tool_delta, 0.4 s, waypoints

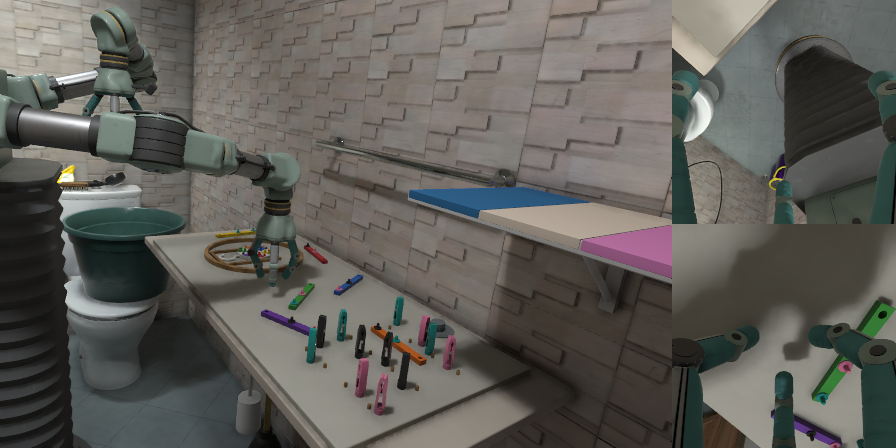R -108 388 984, 1 100 0, 91 -1 -40, 48, tips 0 -32 146, 28 16 147, -28 16 147. L -519 113 1100, 0 100 0, 42 0 -91, 142, tips 0 82 147, 71 -41 147, -71 -41 147. Base. Camera 1279, 3 25 97, 99 -10 0

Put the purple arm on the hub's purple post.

R472526497500500542501t500500500i500500500m500500500 L500500500
